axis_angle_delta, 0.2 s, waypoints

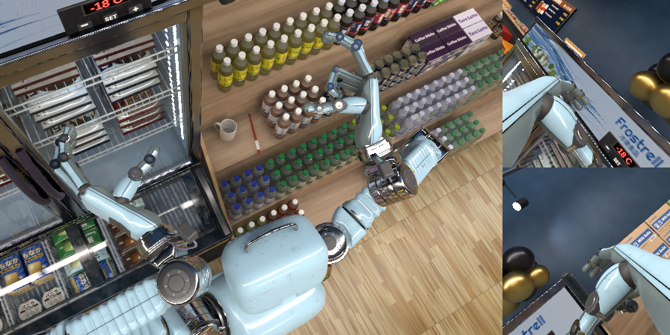R 296 -210 1342, 68 73 -2, 69 -64 34, 108, tips 16 23 126, 26 155 127, 7 155 127, -10 63 73, -21 61 63. L 326 176 1343, 79 -61 -9, -61 -78 -9, 108, tips 16 -23 126, 25 -155 127, 7 -155 127, -11 -156 122, -28 -156 103. Camera 2 182 2021, 26 -26 -93, -48 -87 11

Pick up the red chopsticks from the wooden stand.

right position: 2.0 -0.2 -1.3; rotation: 0.11 0.84 -0.53 3.8; thumb: 0.0 0.3 0.0; index: 0.0 -0.1 0.0; middle: 0.0 -0.1 0.0; ring: 0.0 0.0 -0.2; little: 0.1 -0.1 0.0
left position: 0.0 0.0 0.0
